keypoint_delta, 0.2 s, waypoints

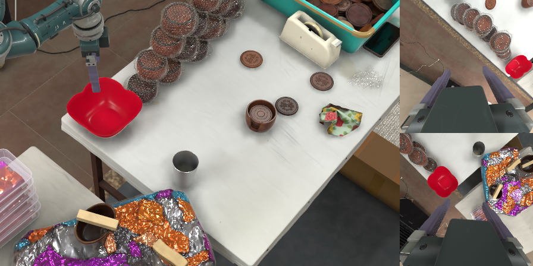R -161 1197 1021, 5 100 0, 9 0 -100, 80. L -24 1166 1623, 0 100 0, 9 0 -100, 80. Camera 1613, 6 81 58, 100 -7 0

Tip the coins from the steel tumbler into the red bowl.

R512534490547493504545492503
